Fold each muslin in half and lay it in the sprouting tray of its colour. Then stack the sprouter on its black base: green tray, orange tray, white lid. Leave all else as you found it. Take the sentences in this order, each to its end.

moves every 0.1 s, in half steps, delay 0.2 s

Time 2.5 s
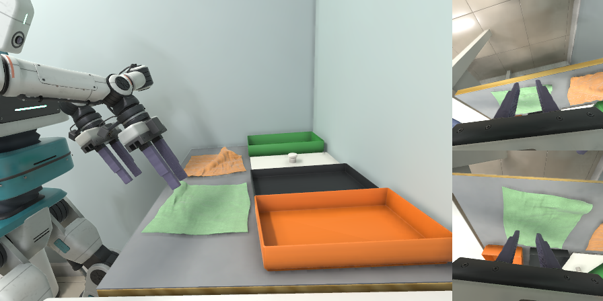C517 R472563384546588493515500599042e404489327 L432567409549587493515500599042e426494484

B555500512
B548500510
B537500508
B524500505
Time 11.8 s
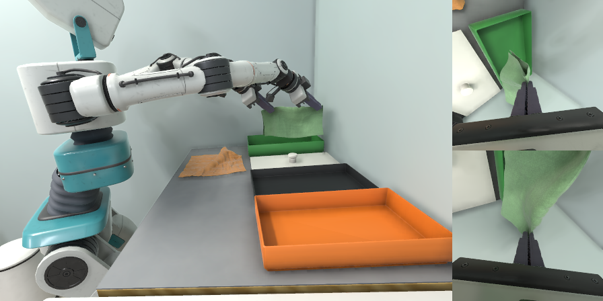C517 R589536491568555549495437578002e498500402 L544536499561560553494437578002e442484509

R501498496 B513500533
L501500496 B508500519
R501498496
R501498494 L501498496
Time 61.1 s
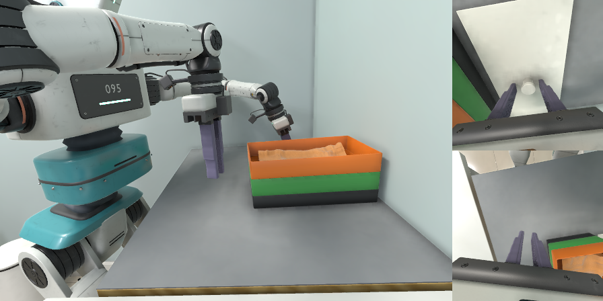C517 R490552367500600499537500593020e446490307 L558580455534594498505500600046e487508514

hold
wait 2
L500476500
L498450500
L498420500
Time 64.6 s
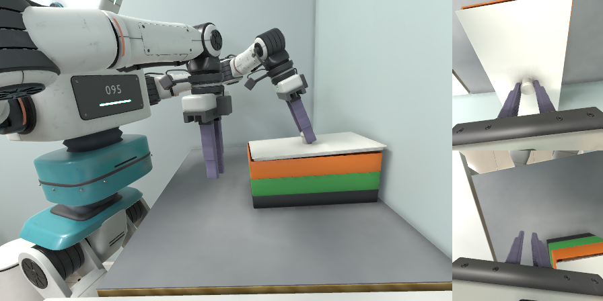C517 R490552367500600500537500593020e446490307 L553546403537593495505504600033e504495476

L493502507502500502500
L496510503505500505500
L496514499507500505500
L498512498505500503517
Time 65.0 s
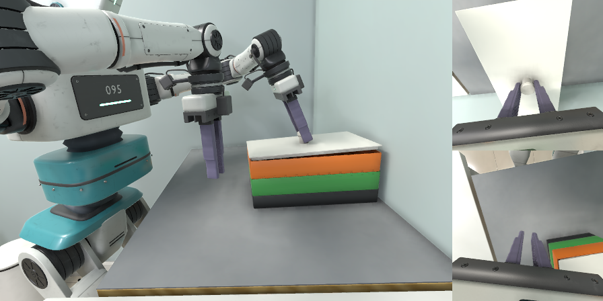C517 R490552367500600500537500593020e446490307 L552547404536593496504502600033e504495477

L499508496502500502500
L501502494
hold
hold
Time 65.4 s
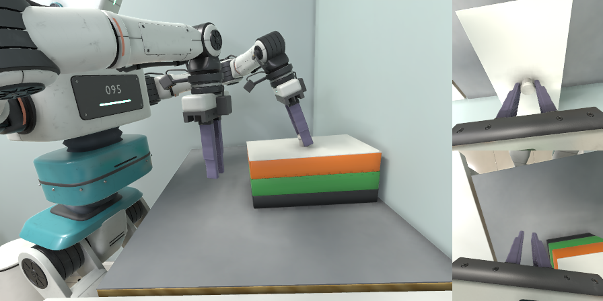C517 R490552367500600499537500593020e446490307 L552549404534594499504500600050e505496475

hold
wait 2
L500480500
R500500500500502500505 L498458500500500500504
L480446501e494468503
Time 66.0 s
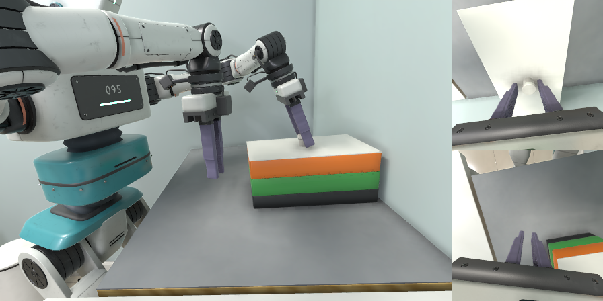C517 R490552367500600499537500593020e446490307 L552549404534594499504500600050e505496475

R500500500500500500515 L458448503500500500511
L430462505
R500500500500500500511 L410476507500500500516
L402482506
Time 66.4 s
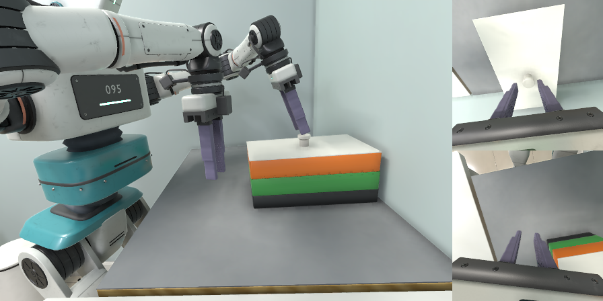C517 R490552367500600500537500593035e446490307 L546537404535594498504500600061e503489477

R500500500500500500510 L400482506500500502507
L402484506e493478505
R500500500500500500504 L406484505502500502504e488460504
L424488504e488460500
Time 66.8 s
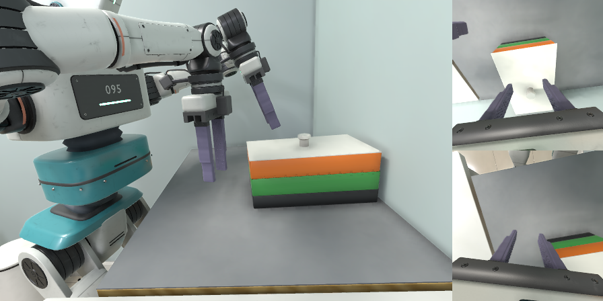C517 R490552367500600500537500593056e446490307 L525533405535594498504501600077e502486480

L448492502
L474498502
hold
hold
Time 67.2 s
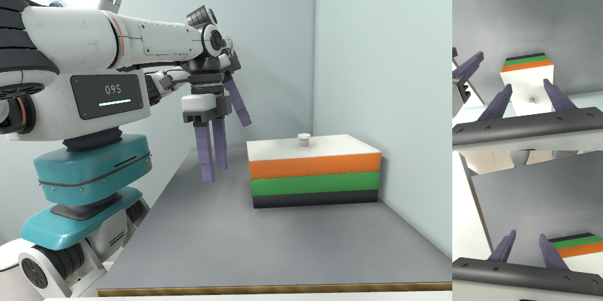C517 R490552367500600500537500593060e446490307 L510531406535594499504500600081e500480480

hold
hold
hold
hold
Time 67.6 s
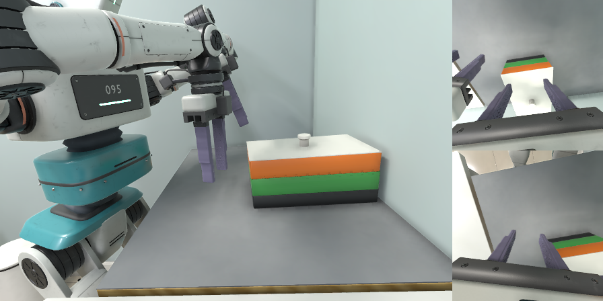C517 R490552367500600500537500593060e446490307 L510531406534594499504500600081e500480480

hold
hold
hold
hold
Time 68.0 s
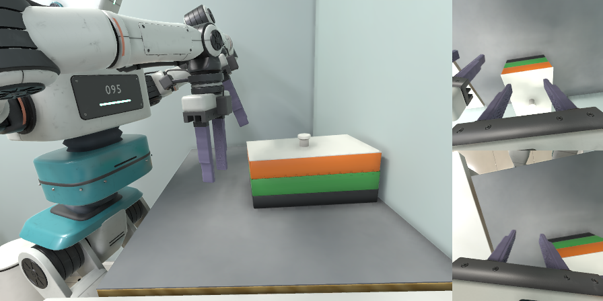C517 R490552367500600500537500593060e446490307 L510531406534594499504500600081e500480480

hold
hold
hold
hold
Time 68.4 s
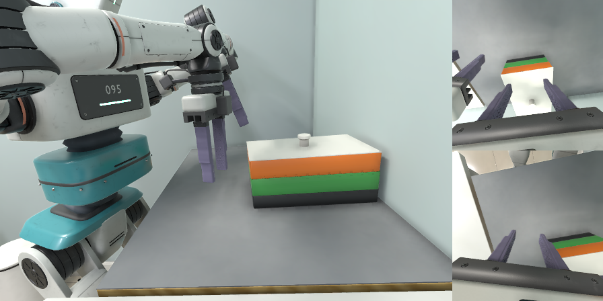C517 R490552367500600500537500593060e446490307 L510531406534594499504500600081e500480480

done
